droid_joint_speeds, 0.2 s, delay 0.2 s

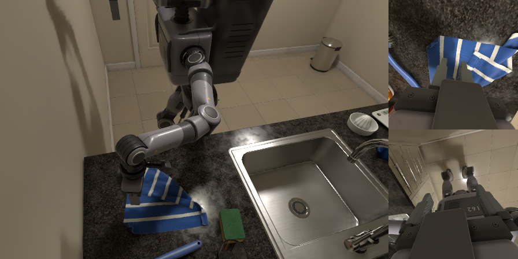R joints 150 -4 -107 58 151 -107 62, 340 23 1274, 0 0 -100, 0 -100 0, 94. L joints 68 80 -46 60 72 -102 -41, 373 690 992, 6 8 -99, -27 -96 -10, 28. Torso joints 350. Camera 346 1049 1677, -24 -63 -74, -96 28 7

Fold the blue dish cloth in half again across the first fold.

[-0.01, 0.00, 0.00, -0.01, 0.00, 0.00, 0.00, 0.00, -0.15, 0.19, -0.06, 0.34, 0.33, 0.04, 0.71, 0.71, 0.000]
